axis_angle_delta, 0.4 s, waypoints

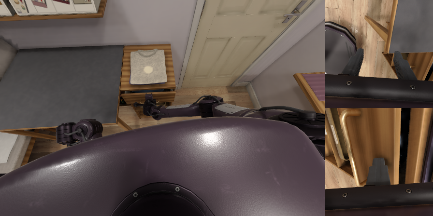R 532 -5 111, 73 -10 -67, 67 -8 74, 0. L 307 303 259, 26 -3 -97, 96 -12 26, 55. Base. Camera 111 -11 881, 38 -8 -92, -20 -98 0

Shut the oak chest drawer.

right position: 0.6 -0.1 -0.1; rotation: -0.62 -0.52 0.59 0.1
left position: 0.0 0.0 0.0
base: 0.0 0.0 0.0
